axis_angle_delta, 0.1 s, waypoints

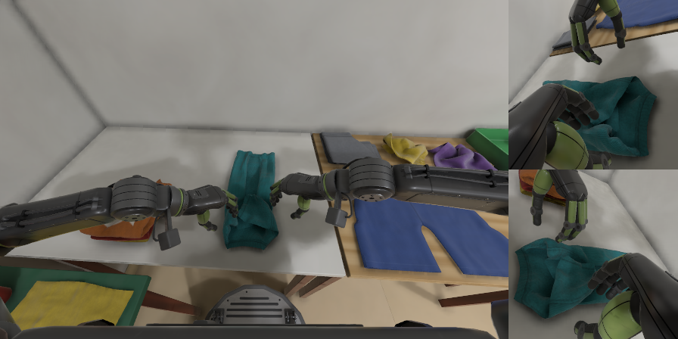R 339 -82 870, -5 18 -98, 61 79 12, 45, tips 15 17 125, 21 77 125, 4 77 125, -13 77 121, -27 80 109. L 313 84 853, -4 -20 -98, -61 78 -13, 46, tips 15 -17 124, 21 -77 126, 4 -77 125, -13 -78 122, -28 -80 109. Base. Camera 99 0 1298, 66 0 -75, 0 -100 0

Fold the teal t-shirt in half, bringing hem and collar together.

right position: -2.5 1.3 -1.0; rotation: -0.58 -0.04 0.81 2.0; gripper: 4.4; thumb: 0.0 0.0 0.0; index: 0.0 -0.1 0.0; middle: 0.0 -0.1 0.0; ring: 0.0 0.0 0.0; little: 0.0 -0.1 0.0
left position: -0.1 -0.3 -0.7; rotation: -0.71 0.02 0.71 1.4; gripper: 4.6; thumb: 0.0 0.0 0.0; index: 0.0 0.0 0.0; middle: 0.0 0.0 0.0; ring: 0.0 0.1 0.0; little: 0.0 0.2 0.0
base: 0.0 0.0 0.0
